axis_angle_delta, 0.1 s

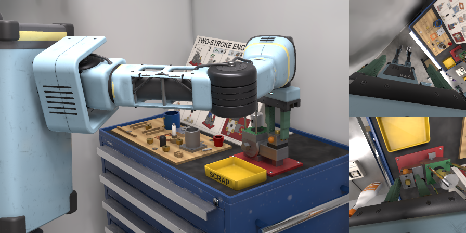R 320 -610 99, 0 0 -100, 57 82 0, 39. L 361 -10 478, 0 0 -100, 0 -100 0, 110. Base. Camera -997 -889 558, 88 37 -29, 37 -93 -6

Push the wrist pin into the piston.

base: 0.0 0.0 0.0
